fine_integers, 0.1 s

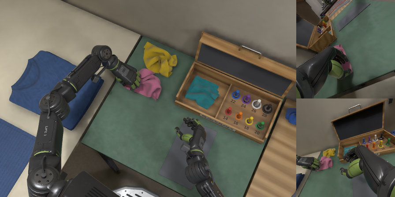R 466 -59 1013, 28 77 -57, 94 -33 1, 31, tips 15 24 124, 21 70 125, 4 70 126, -13 70 121, -28 73 109. L 565 244 866, -1 -2 -100, -2 100 -2, 25, tips 15 -27 124, 21 -67 125, 4 -67 125, -12 -68 122, -28 -70 109. Base. Camera 84 -174 2371, 29 19 -94, 45 -89 -4
46578,-5911,101266,-19569,-13887,-10233,3121,1488,2381,12423,2077,6994,12550,402,7009,12552,-1266,7047,12150,-2774,7289,10948,56531,24438,86589,241,-31311,263,2518,1482,-2666,12427,2083,-6663,12526,370,-6706,12544,-1249,-6754,12151,-2781,-6985,10893,0,0,0

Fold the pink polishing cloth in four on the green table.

46571,-5913,101265,-19567,-13886,-10233,3124,1473,2343,12497,2074,7013,12553,413,7047,12560,-1268,7041,12153,-2760,7364,10947,56603,24430,86405,241,-31313,260,2546,1468,-2644,12429,2078,-6639,12551,374,-6679,12573,-1252,-6830,12154,-2773,-6969,10891,1,0,0
